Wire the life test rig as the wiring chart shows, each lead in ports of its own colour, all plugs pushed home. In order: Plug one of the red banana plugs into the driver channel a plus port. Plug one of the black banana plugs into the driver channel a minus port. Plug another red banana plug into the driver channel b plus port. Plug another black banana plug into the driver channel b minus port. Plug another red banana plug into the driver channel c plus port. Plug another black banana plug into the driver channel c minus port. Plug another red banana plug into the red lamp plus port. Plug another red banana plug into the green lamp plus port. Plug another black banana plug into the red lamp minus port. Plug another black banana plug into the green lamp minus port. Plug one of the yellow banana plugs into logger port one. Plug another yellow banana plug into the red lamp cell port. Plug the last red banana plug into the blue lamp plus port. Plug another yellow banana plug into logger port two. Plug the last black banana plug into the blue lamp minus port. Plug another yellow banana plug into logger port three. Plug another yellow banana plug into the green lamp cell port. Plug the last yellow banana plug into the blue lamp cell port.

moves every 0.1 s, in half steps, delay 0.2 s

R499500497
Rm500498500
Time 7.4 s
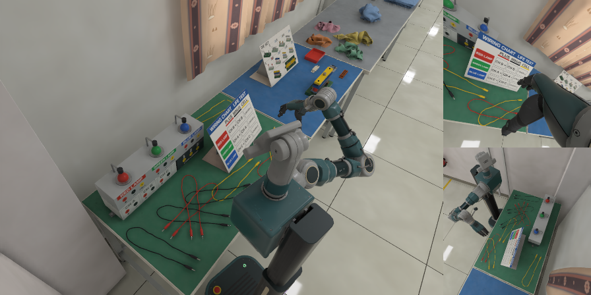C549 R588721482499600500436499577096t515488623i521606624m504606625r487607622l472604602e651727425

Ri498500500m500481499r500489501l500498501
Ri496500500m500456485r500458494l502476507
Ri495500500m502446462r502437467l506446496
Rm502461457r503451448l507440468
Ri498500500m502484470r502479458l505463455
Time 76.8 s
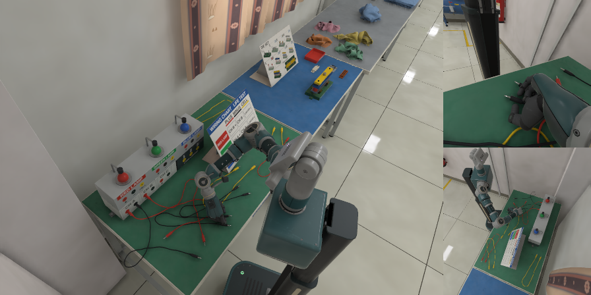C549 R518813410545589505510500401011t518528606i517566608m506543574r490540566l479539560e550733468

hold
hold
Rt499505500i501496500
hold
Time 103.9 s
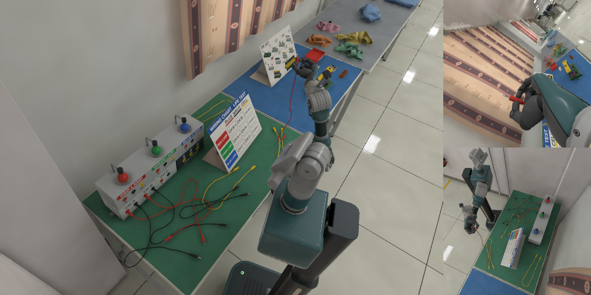C549 R582655508427489567568500573001t519535606i519557607m507545563r490543556l478541551e621741449

R463396492499472497500t501505498e473408565
R470408490499474496500t500504498e470416553
R476424490497476495500e470426541
R485444493499482497500t500505498e476450528
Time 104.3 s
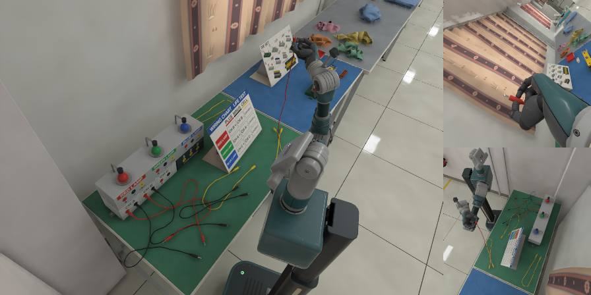C549 R574635507415489552553500585001t519535606i519557607m507545563r490543556l478541551e616722463

R493460496500490500500t501504498
R499480497t501505498
R499490497t501504498
hold
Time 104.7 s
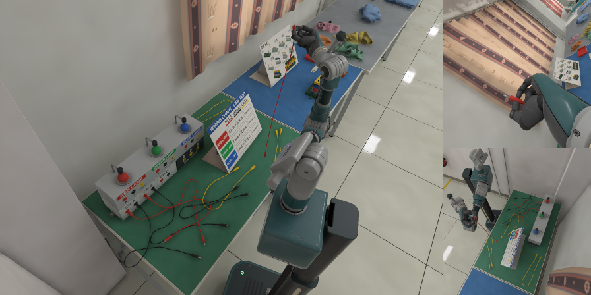C549 R571626506411490544545500589001t519535606i519557607m507545563r490543556l478541551e612713467

hold
R499500497500498500500i500496498
hold
hold
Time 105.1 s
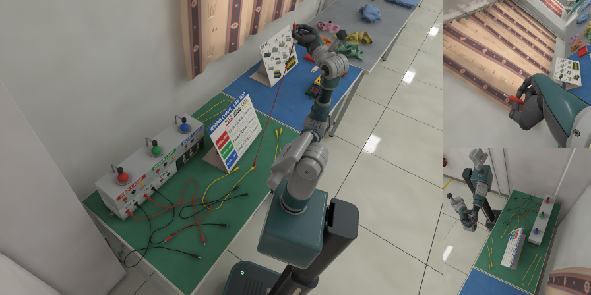C549 R571626506411490544544500590001t520535606i519557607m507545563r490543556l478541551e612713467

R499498496
hold
hold
hold
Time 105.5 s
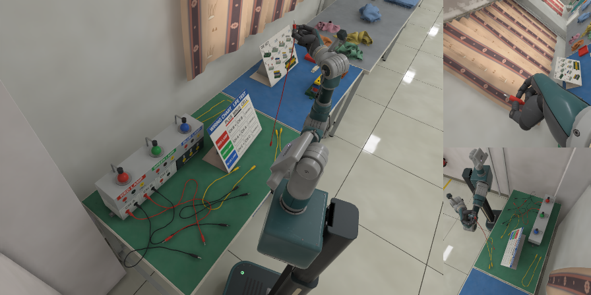C549 R572626506411490544544500590001t520535606i519557607m507545563r490543556l478541551e612713467

hold
hold
hold
hold
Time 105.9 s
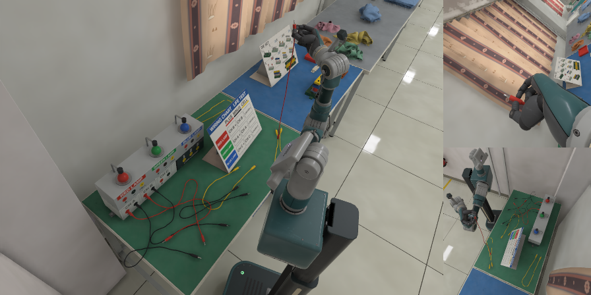C549 R572626506411490544544500590001t520535606i519557607m507545563r490543556l478541551e612713467

hold
hold
hold
hold
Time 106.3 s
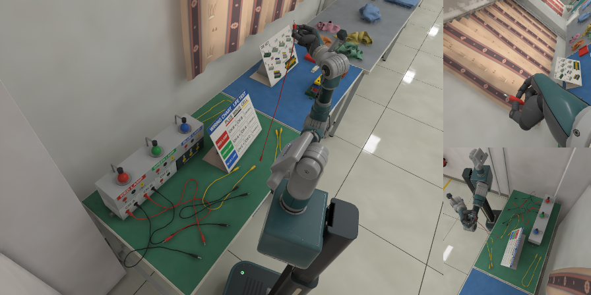C549 R572626506411490544544500590001t520535606i519557607m507545563r490543556l478541551e612713467

hold
hold
hold
hold
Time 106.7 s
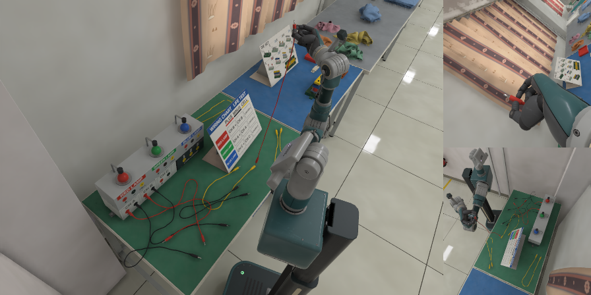C549 R572626506411490544544500590001t520535606i519557607m507545563r490543556l478541551e612713467

hold
hold
hold
hold
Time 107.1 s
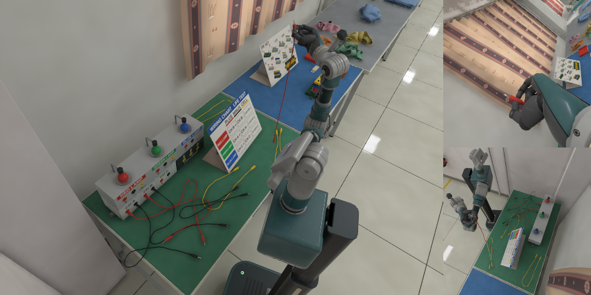C549 R572626506411490544544500590001t520535606i519557607m507545563r490543556l478541551e612713467

hold
hold
hold
hold
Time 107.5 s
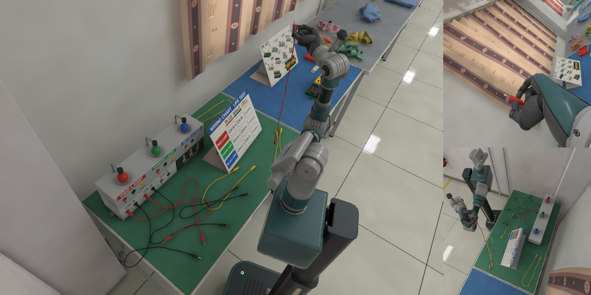C549 R572626506411490544544500590001t520535606i519557607m507545563r490543556l478541551e612713467

hold
Rt499504498i501495497
hold
hold
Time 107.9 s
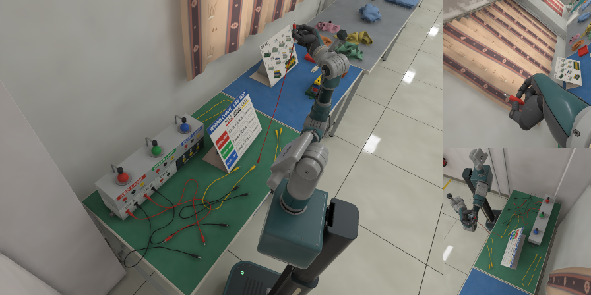C549 R572626506411490544544500590001t519535606i519557607m507545563r490543556l478541551e612713467

hold
hold
hold
hold
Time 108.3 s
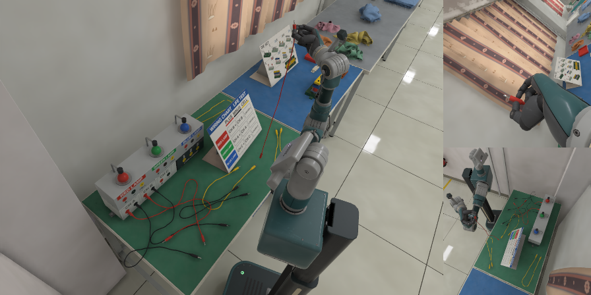C549 R572626506411490544544500590001t518535606i519556607m507545563r490543556l478541551e612713467

hold
hold
hold
hold
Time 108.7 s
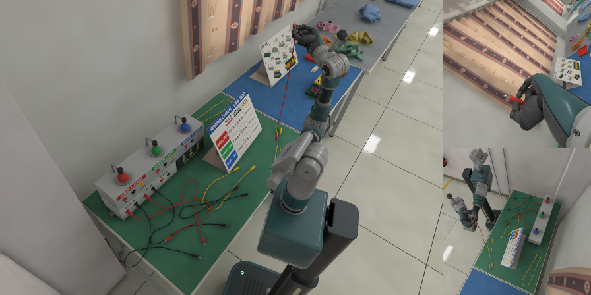C549 R572626506411490544544500590001t518535606i519556607m507545563r490543556l478541551e612713467

hold
hold
hold
hold
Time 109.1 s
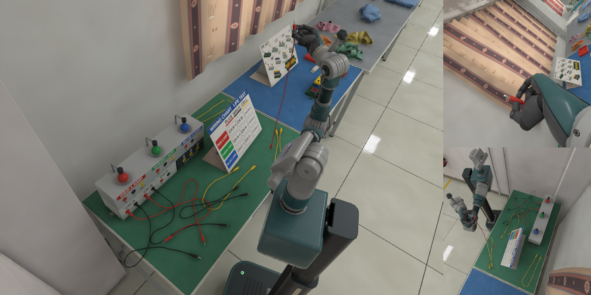C549 R572626506411490544544500590001t518535606i519556607m507545563r490543556l478541551e612713467

hold
R504500474500498500500
R511502447500494500500
R518506418501488498500e508504494
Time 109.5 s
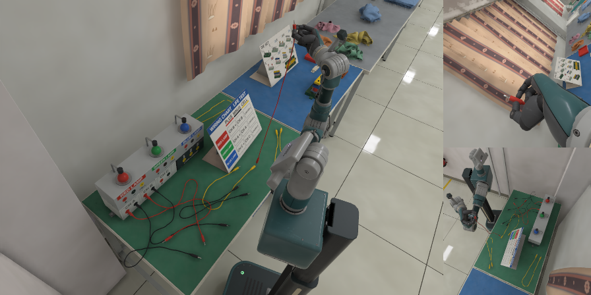C549 R572626504411490544544500590001t518535606i519556607m507545563r490543556l478541551e612713467

R517512402499482497500t501506498i501495497e516504490
R501528401498480493500t501507498i501494497e521510486
R477546410495480488500t501508497i501493496e516518488
R449558429495480482500t502509496i502492495e520524483
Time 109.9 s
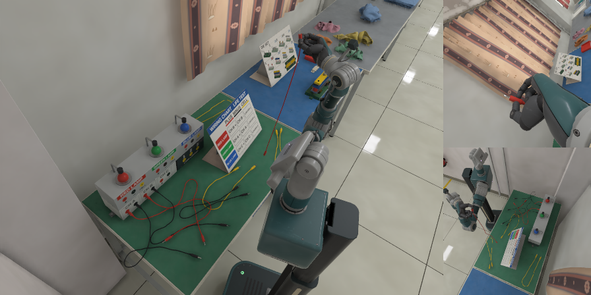C549 R574629486406492534534500594001t519535606i519556607m507545563r490543556l478541551e614713466

R429562447495482477500i502490494e526522479
R416562460493484475500t501510495
R411558469492486472500
R407554474493488470500
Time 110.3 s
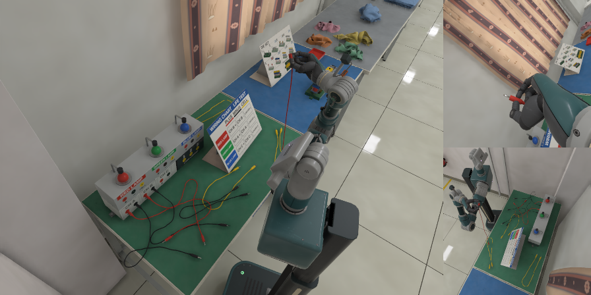C549 R562641474403506522522500597000t519536606i519556607m507545563r490543556l478541551e618716463

R403552475495488469500
R402552477495490469500t501508497i502491495
R404552477495490471500t501509496i502490494
R412558486492490474500t501510496e481478513
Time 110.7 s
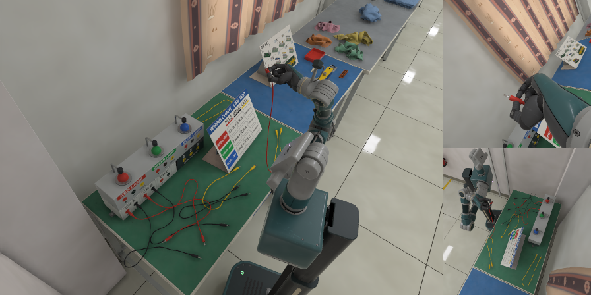C549 R540655468405530513514500599000t519536606i519556607m507545563r490543556l478541551e617711465

R423566498486490479500t501509496
R438578516482490486500t501510495
R451590528482492490500
R460592533482494492500
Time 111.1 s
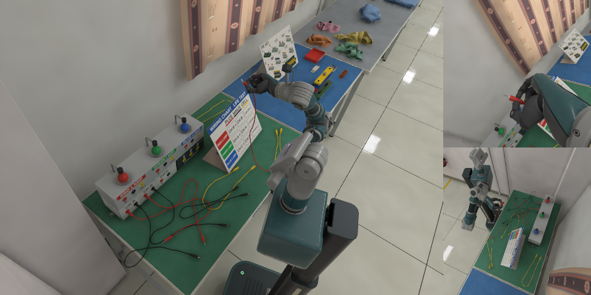C549 R526668468409542504508507599000t519536606i519556607m507545563r490543556l478541551e615709466

R462594534482498492500e534524473
R464594534484502491500e526516479
R464596534484506491500e519508485
R465596535484510491500e513498492
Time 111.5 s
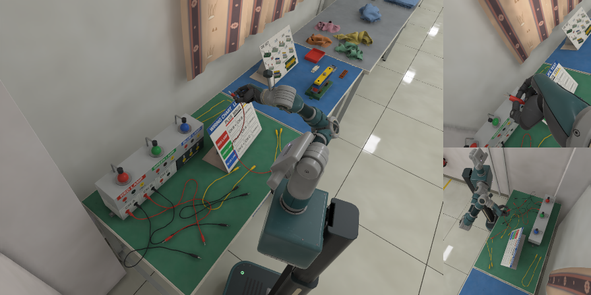C549 R518688476412548497507519598000t519536606i519556607m507545563r490543556l478541551e622713461

R466598533484512491500e503492499
R469598532485514489500e496486505
R471594531487514489500e489482509
R476578524489514490500e487486513
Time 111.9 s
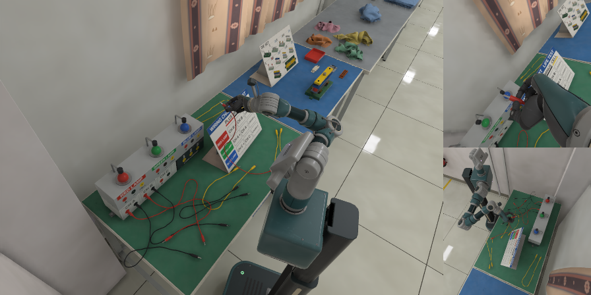C549 R511709483416554498516529594000t519536606i519556607m507545563r490543556l478541551e622711461

R484558516492510493500
R492530506497506497500
Rt501506498i502492496
Rt501503499i501495497
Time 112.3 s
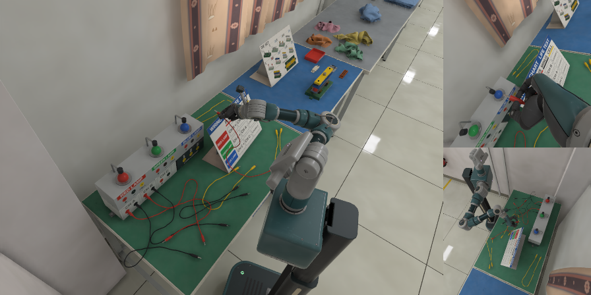C549 R507722488418558501524534591000t519536606i519556607m507545563r490543556l478541551e620709463

hold
hold
hold
hold
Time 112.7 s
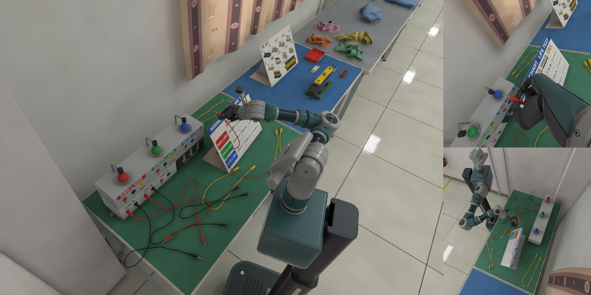C549 R507722487418558501525534591001t519535607i519556607m507545563r490543556l478541551e620708463

R499498497
hold
hold
hold
B499503504
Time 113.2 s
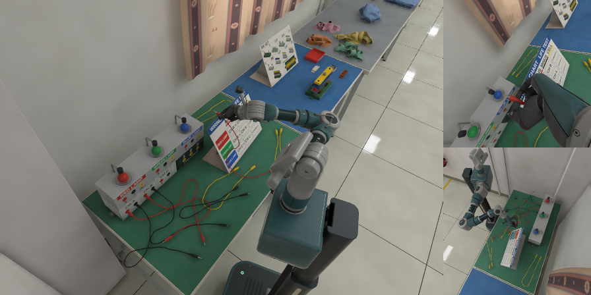C549 R507722488418558501525534591001t519535607i519556607m507545563r490543556l478541551e620708463

B497513517
B494528536
B491541553
B489549564
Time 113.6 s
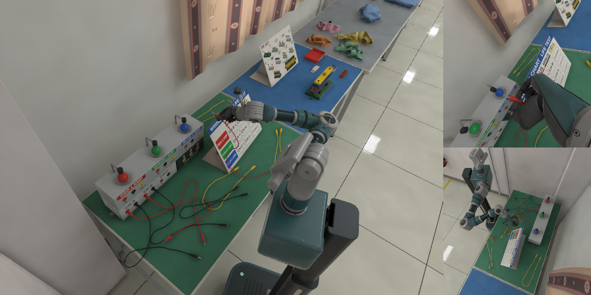C549 R501722481418558497520534592001t519535607i519556607m507545563r490543556l478541551e613708460

B488551567
B489547562
B491539551
B494526535
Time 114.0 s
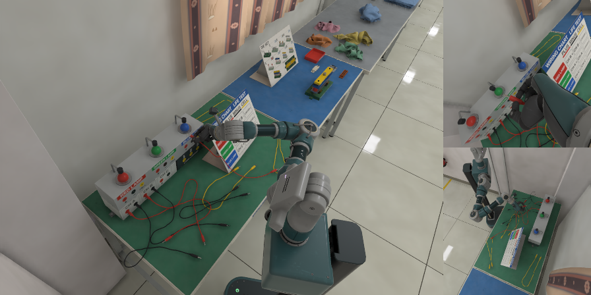C549 R475722442421558482503533594001t519535607i519556607m507545563r490543556l478541551e590708445

B497512517
hold
hold
hold
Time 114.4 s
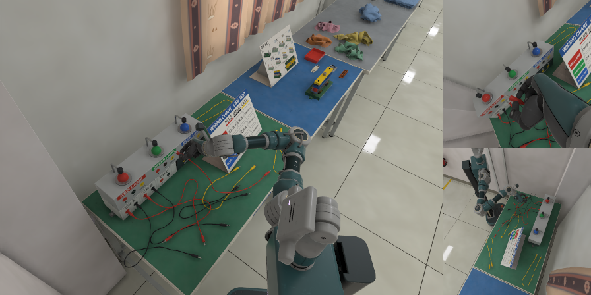C549 R468722430422558477497534594001t519535607i519556607m507545563r490543556l478541551e583709439

R501496490500500500500
hold
hold
R501498498t500505498i501496498
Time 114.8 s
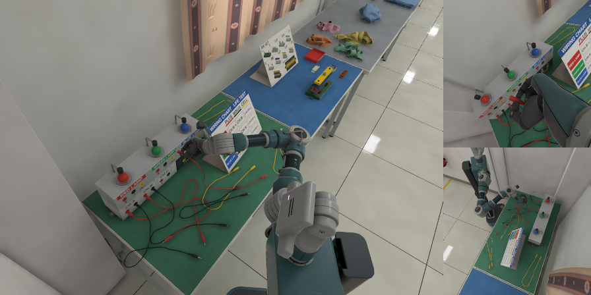C549 R469722430422558477497534594001t519535607i519556607m507545563r490543556l478541551e583708439

hold
hold
hold
R493522502497504497500
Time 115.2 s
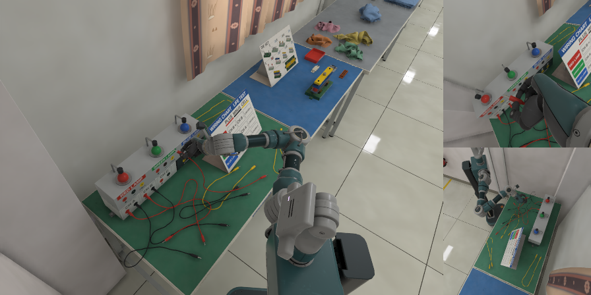C549 R468722430422558477497534594001t519535607i519556607m507545563r490543556l478541551e583708439

R485546506494508494500
R475576511491514489500
R470592515490518486500
R468602515488520486500
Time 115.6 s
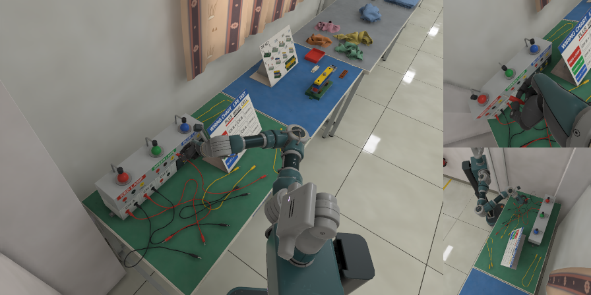C549 R466731432423560479504537593001t519535607i519556607m507545563r490543556l478541551e580706440

R470602515488520486500t501506497i501494497
R474602515488520486500t501507496i501493496
R474604515488518486500t501508496i501492496
R477604513487518487500t501509496i502492495
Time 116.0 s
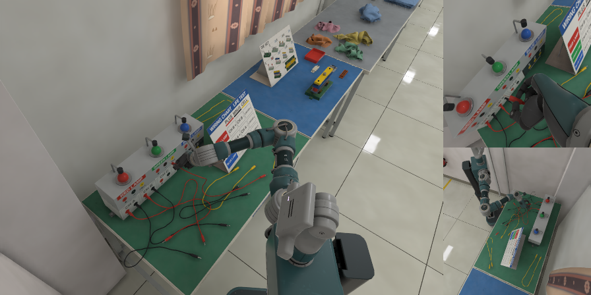C549 R459753436427566484521544587001t519535606i519556607m507545563r490543556l478541551e568702443

R477604513487518487500t501510495i502491494
R479604514487516487500t501511495i502490494
R479604514485516487500e425500497
R481604513485514489500e422500494
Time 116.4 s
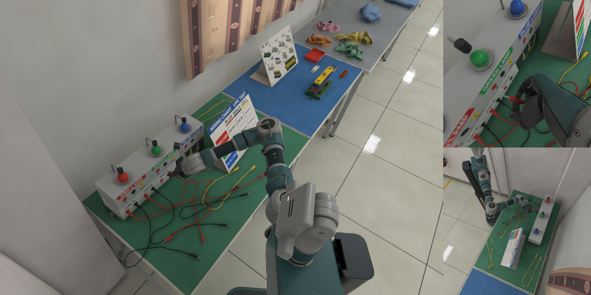C549 R453778440432572486537550579000t519535606i520556607m507545563r490543556l478541551e553701443

R481600513487512489500
R483588513488508492500
R488574511490504492500
R491552510491502495500
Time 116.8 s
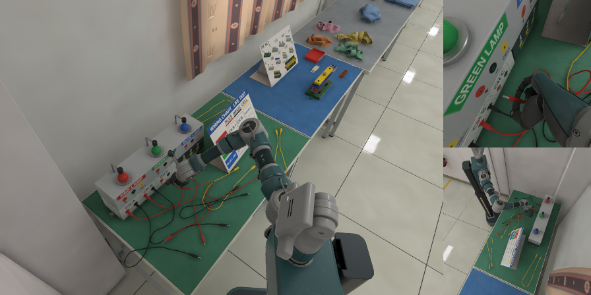C549 R449798443436575484546554570000t519535606i521556608m507545563r490543556l478541551e538702441

R491532508492502498500
R494514504
R498504499498500499500t502507497i499492496
Rt502504498i499495497
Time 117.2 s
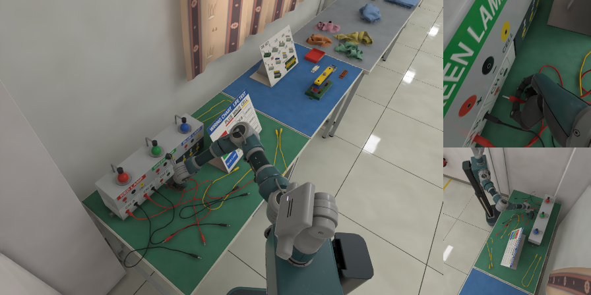C549 R447804444437575481547557568000t519535606i521556608m507545563r490543556l478541551e532705439

Rt501504498
hold
Rt500505498
R504498499
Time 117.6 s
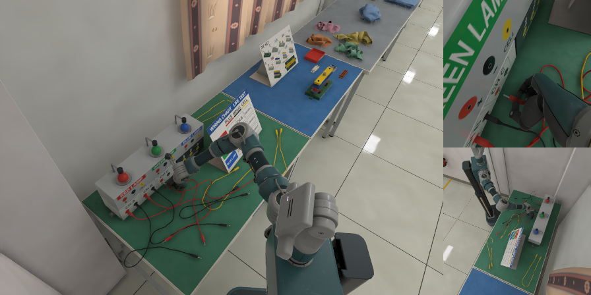C549 R447804444437575481547557568001t519535606i519556607m507545563r490543556l478541551e532705439

hold
hold
hold
R497496501501504498500
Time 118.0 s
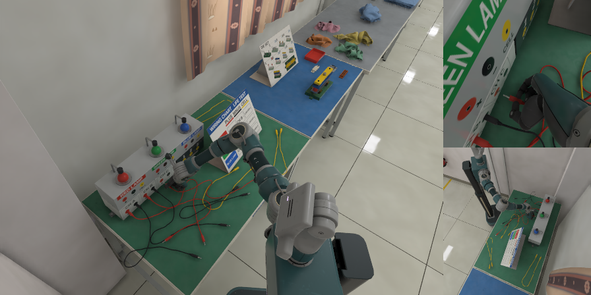C549 R448804445437575481547557568001t519535607i519556607m507545563r490543556l478541551e532705439

R492496506499506497500
R489496507
R492498506498502499500
R493496502500502500500
R495496503
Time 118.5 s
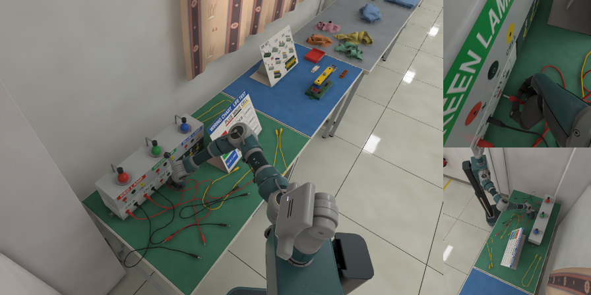C549 R446804446437576482550556566001t519535607i519556607m507545563r490543556l478541551e530705439

R495498503
R495498503
R495498503
R497498503
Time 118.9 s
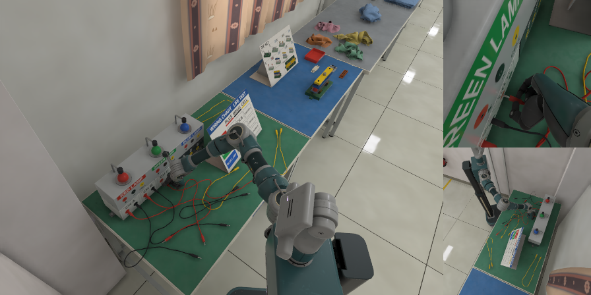C549 R444804447437576483551557565001t519535607i519556607m507545563r490543556l478541551e529705438

hold
hold
hold
R498498499t501508496i501493496
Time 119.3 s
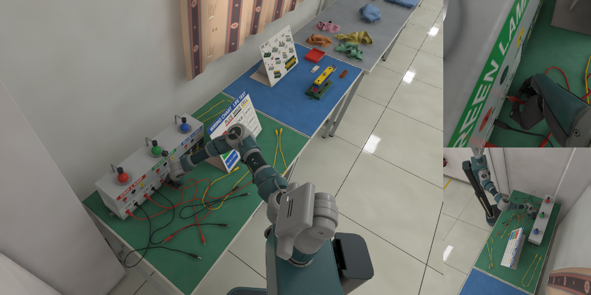C549 R444804448437576483551557565001t519535606i519556607m507545563r490543556l478541551e528706438

R496498501t501510495i501491495
R493498502502502501500t502512495i502490494
R490496505503502503500t502513494i502488493
R489496507t503515492i503486491
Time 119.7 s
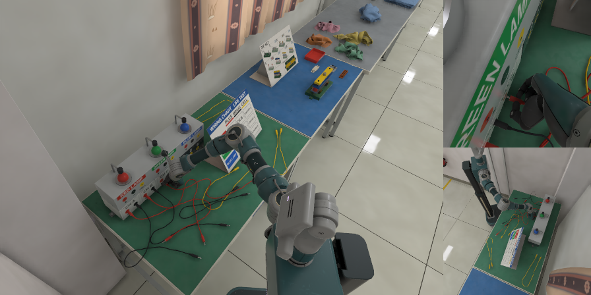C549 R443804448437576483551556565000t518536606i519556607m507545563r490543556l478541551e528706438

R488494505t502517490i501483487
R485492506t503519488i501481485
R485494506t505520487i504480484
R485494508
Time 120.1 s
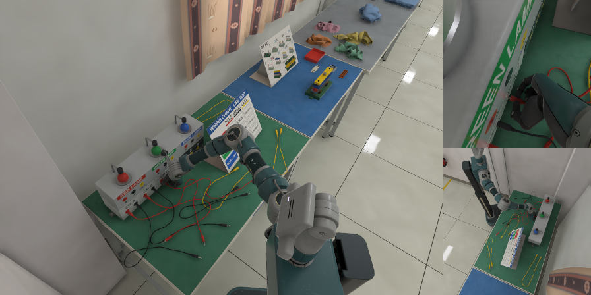C549 R442804449437576484551556565000t517536606i519557608m507545563r490543556l478541551e526706437

R485492508t506520488i505480485
R485492508
hold
R491492503501500503500
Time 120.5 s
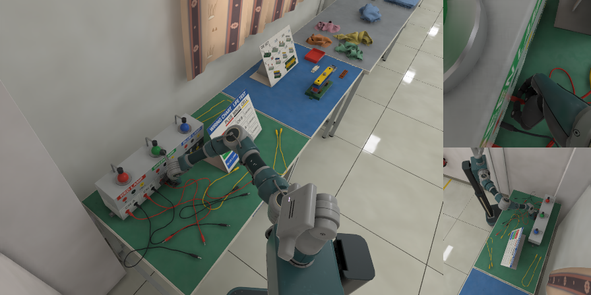C549 R440804450437576484551556565000t517537606i518557608m507545563r490543556l478541551e525706437

hold
hold
R498496499t505515492i504484490
R503498497t501505498i501494497
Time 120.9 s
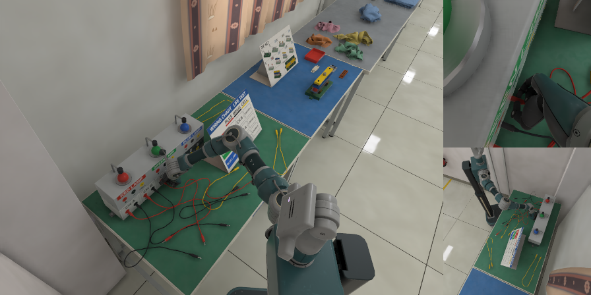C549 R440804450436576485551556565000t517537606i518557608m507545563r490543556l478541551e525706437

R504498495t500499500i500501500
R506494496500500500500i500501500
R516478497500502500500t500499500i500501500
R528460497503508499500t500499500i500501500
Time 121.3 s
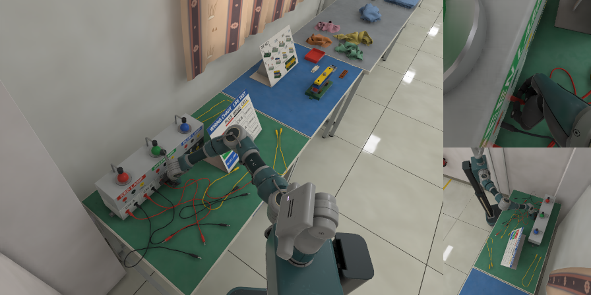C549 R440803450436575485551556565002t517535606i518558608m507545563r490543556l478541551e526706437

R542444488504518495500t500496500i500504499m500500501
R549440480505528491500t500494501i499506499m500499505r500499502l501498503e530474512
R549450480506534489500i499505500m500500506r500498506l500498505
R546464481506536489500m500500506r500499504
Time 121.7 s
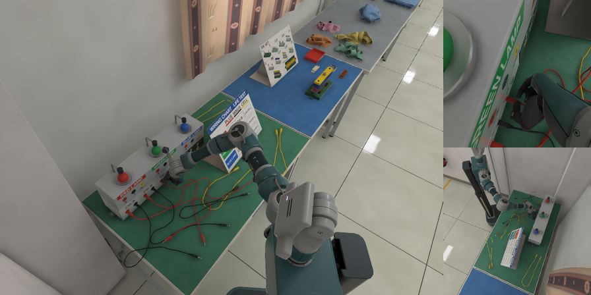C549 R448794448437577494560553560007t517531606i518563607m507544565r490543556l479541552e534702440

R545476485504536487500t501499500m499500506r500497504
R544480487502536486500r500498504l501500502
R544486489501534485500m500499503
R544490489501534485500m500500502l501500502
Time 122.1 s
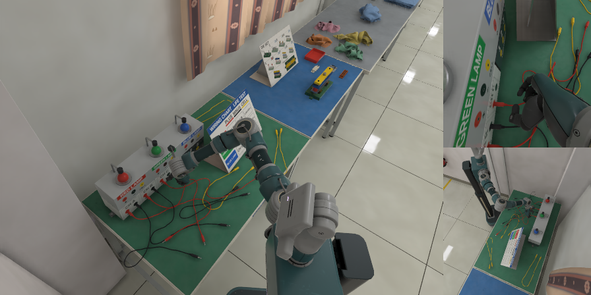C549 R457788446444582512577546544011t517529607i517565608m506544572r490539563l478539556e535700440

R543494491501534484500r500501502l500500502
R545496491501534484500
R546500494499536485500
R548502495499536485500
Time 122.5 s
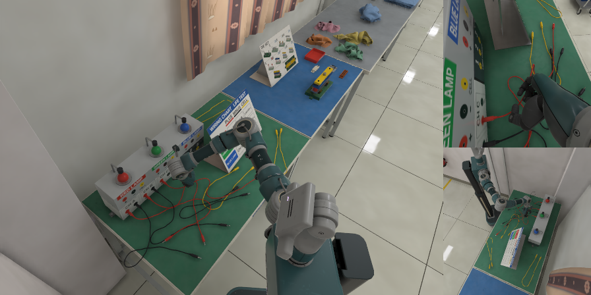C549 R467787445458587524590537523011t518529606i517565608m506544574r490540566l479539559e534700440

R549504497497534484500
R549506497496534486500
R551506498496534486500
R551508498496534486500
